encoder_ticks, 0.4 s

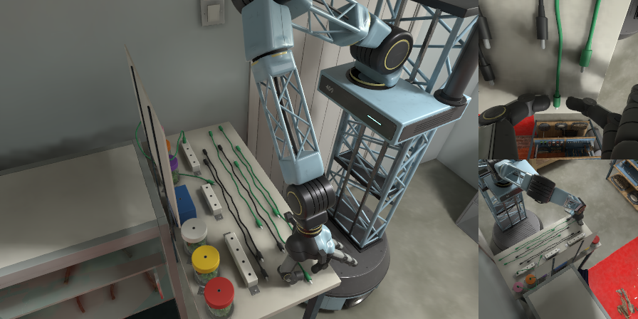R joints 1 59 43 116 112 -29 94, 527 357 862, -4 16 -99, -99 8 5, 25, tips 0 -25 157, 30 125 157, 0 23 160, -30 124 157. Torso joints 625. Camera 910 665 1678, -36 -65 -67, -88 47 1
2064,2725,2535,3363,3319,1721,3112,25,0,-25,157,30,125,157,0,23,160,-30,124,157,625

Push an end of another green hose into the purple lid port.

2053,2725,2523,3363,3307,1729,3127,25,0,-25,158,30,125,156,0,23,160,-30,124,157,625
